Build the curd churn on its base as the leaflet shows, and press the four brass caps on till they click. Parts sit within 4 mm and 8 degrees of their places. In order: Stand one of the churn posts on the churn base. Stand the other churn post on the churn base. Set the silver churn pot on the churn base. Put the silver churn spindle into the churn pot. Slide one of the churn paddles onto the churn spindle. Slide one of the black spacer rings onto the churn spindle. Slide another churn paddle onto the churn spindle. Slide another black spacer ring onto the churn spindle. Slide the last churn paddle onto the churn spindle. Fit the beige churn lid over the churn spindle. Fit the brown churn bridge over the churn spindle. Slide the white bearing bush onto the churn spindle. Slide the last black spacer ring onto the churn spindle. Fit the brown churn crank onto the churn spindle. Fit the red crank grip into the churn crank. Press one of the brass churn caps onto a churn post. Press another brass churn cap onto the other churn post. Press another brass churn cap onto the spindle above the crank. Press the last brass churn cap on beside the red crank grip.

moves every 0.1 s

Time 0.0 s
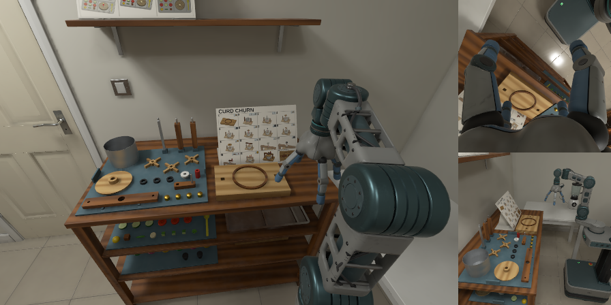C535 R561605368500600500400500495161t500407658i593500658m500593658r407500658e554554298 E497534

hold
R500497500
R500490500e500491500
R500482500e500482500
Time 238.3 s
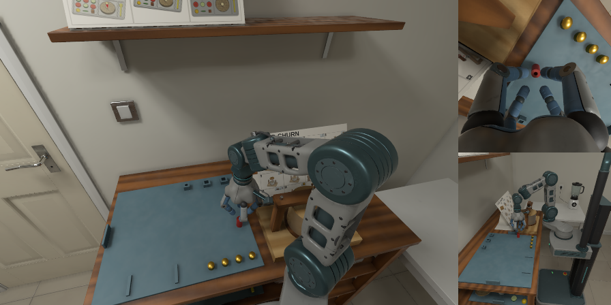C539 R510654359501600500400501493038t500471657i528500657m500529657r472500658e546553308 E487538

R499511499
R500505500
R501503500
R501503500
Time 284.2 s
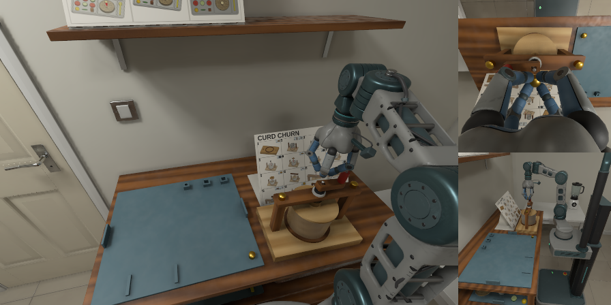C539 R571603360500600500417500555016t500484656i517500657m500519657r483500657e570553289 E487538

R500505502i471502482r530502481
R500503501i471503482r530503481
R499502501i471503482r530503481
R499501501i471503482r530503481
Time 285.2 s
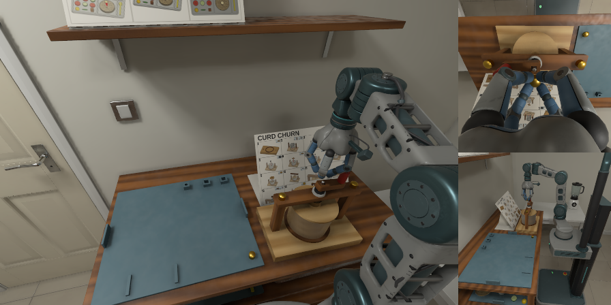C539 R571605360500600500417500555016t500484656i517500657m500519657r483500657e570553289 E487538

R502502492i471503482r530503481
R503503491t500515492i471503482r530503481
R502504493i471503482m500469481r530503481
R501505497i471503482m500469480r530503481
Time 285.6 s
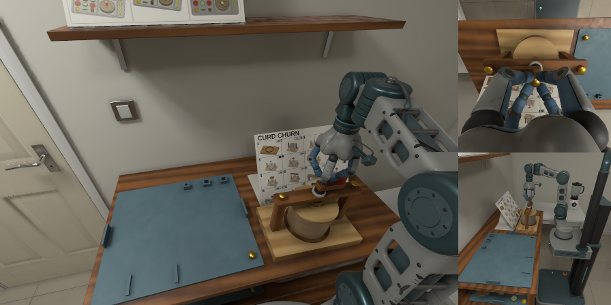C539 R572606357500600500417500555016t500484656i517500657m500519657r483500657e571552286 E487538

R500505500i471503481r530503480
R500506500i471503481r530503480
R500506500i471503482r530503481
R500505500i471503482r530503481
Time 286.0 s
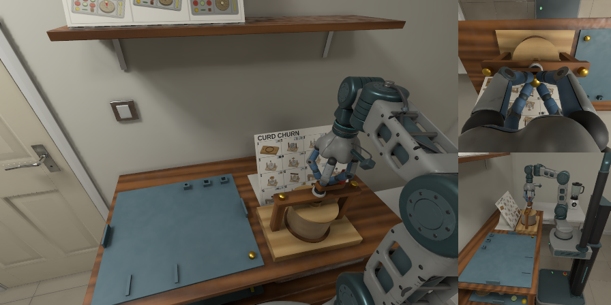C539 R572609357500600500417500555016t500484656i517500657m500519657r483500657e571552286 E487538

R500504500i471504482r530504481
Ri471504482r530504481
Ri471504482r530504481
Ri471504482r530504481
Ri471504482r530504481
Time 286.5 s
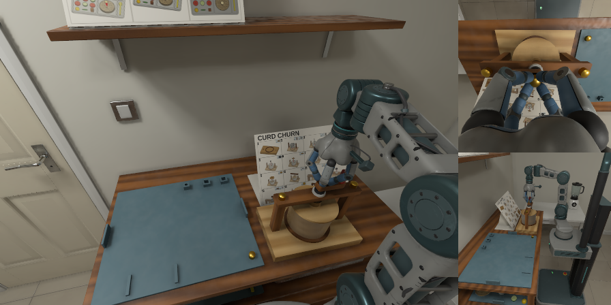C539 R572610357500600500417500555016t500484656i517500657m500519657r483500657e571553285 E487538

R500502500i471504482r530504481
R500505500i471504482r530504481
R500508500i471504482r530504481
R500508500i471504481r530504480
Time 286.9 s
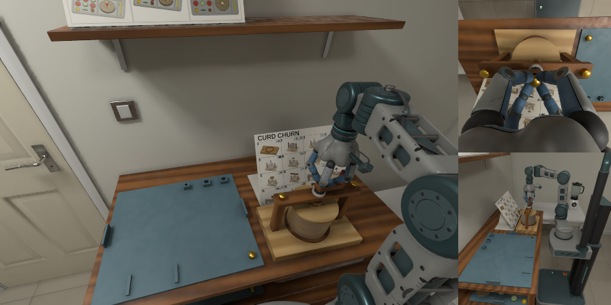C539 R572611357500600500417500555015t500484656i517500657m500518657r483500657e571553285 E487538

R500509500i471504481r530504480
Ri471504482r530504481
Rt500518490m500472483
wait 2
R500504500
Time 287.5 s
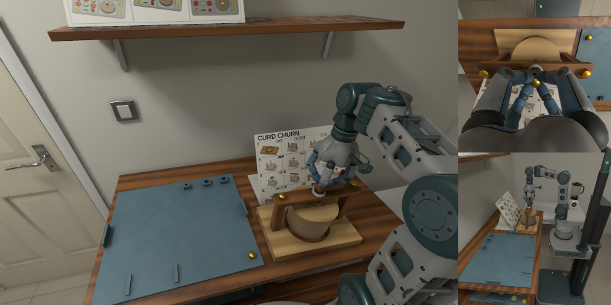C538 R572612357500600501417499555015t500484656i517500657m500518657r483500657e572552285 E487538

R500500500
R500498500
R500496500500500500500
hold
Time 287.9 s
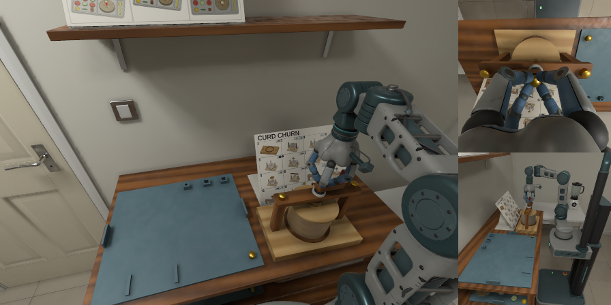C539 R572611357500600500417500555015t500484656i517500657m500519657r483500657e571552285 E487538

R500497500
hold
hold
hold
R500501500t500509495i484500492m500485492r516500492
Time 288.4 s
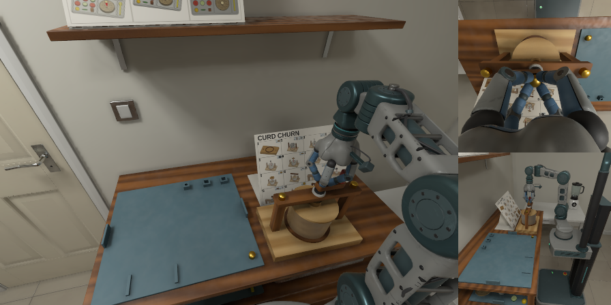C539 R572611357500600500417500555016t500484657i517500657m500519657r483500657e571553285 E487538

R500502500t500501500i501500500m500501500r501500500
Rt500498500i502500500m500502500r498500500
R500500500t500496500i504500500m500504500r496500500
Rt500492499i507500499m500507499r492500499
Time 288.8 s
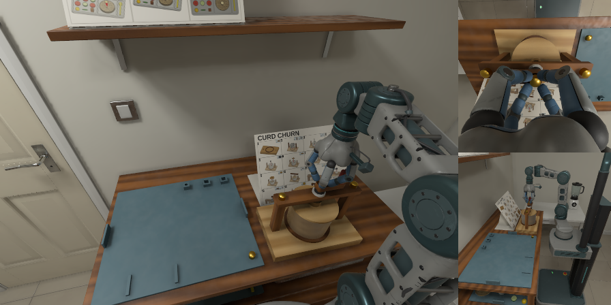C539 R572611357500600500417500555023t500481657i521500657m500522657r479500658e571553285 E487538

Rt500492500i507500500m500507500r492500499
Ri505500500m500503500r495500500
R500497500t500497501m500501500r497500500
R500489500i501500500r499500500
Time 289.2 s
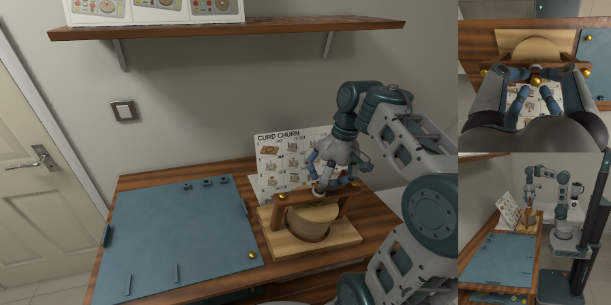C539 R572610357500600500417500555035t500473657i527500657m500527657r473500657e571552285 E487538

R498483499
R494482499
R486485498
R475493496m500500501
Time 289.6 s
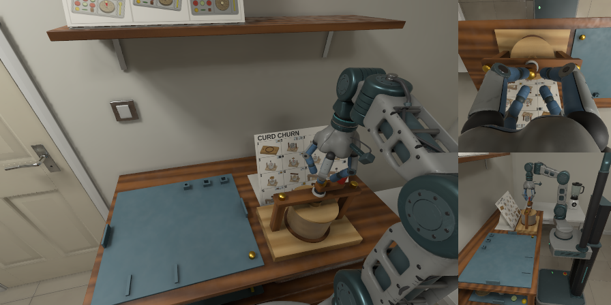C539 R568603356500600501417499556035t500473657i527500657m500527657r473500657e570552285 E487538

R465501493
R455506492
R449510491
R447512491
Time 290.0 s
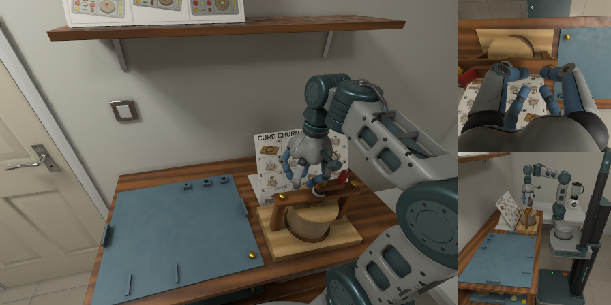C539 R548607353500600500417500555035t500473657i527500657m500527658r473500657e569552284 E487538

R448515491
R450519490
R454524489
R459532488
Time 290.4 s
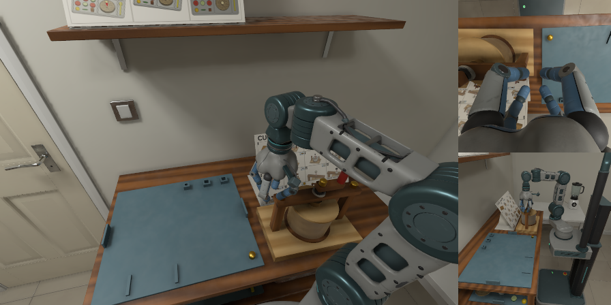C539 R528616348501600501417500556035t500473657i527500657m500527658r473500657e567552287 E487538

R466540489
R473546488
R481548485
R490547479
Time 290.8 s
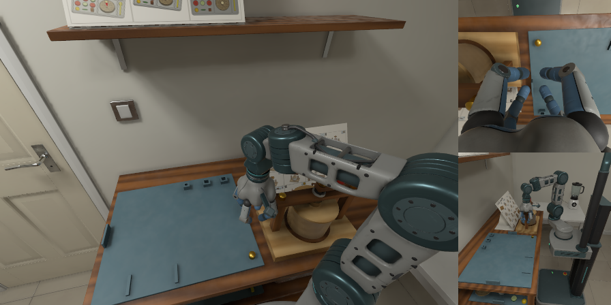C539 R518636342501600500417501555035t500473657i527500657m500527658r473500657e565552291 E487538

R497544474
R502540470
R505536472
R505531479
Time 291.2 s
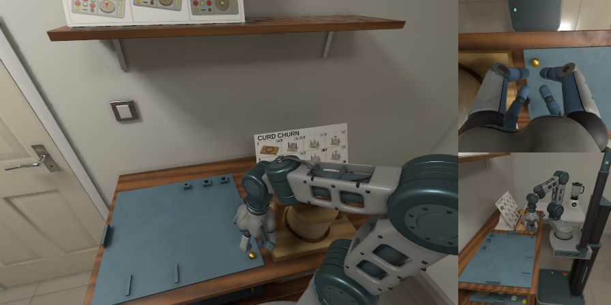C539 R519652331500600501417500555035t500473657i527500657m500527658r473500657e567552290 E487538

R503525488e494500500
R501517495
R500510498
R500505500
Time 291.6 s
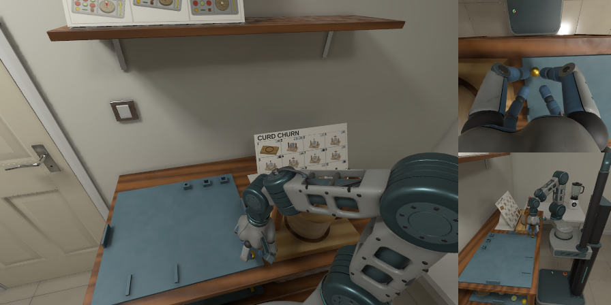C539 R519659329500600500417500555035t500473657i527500657m500527658r473500657e564552291 E487538

R500503500
R500502500
R500502501
hold
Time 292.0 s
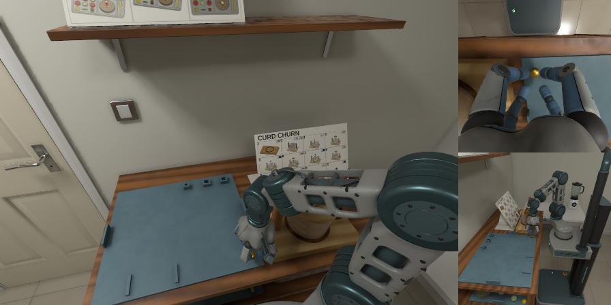C539 R519660329500600500417500555035t500473657i527500657m500527658r473500657e564552291 E487538

hold
R500506499
R499513499
R499516500
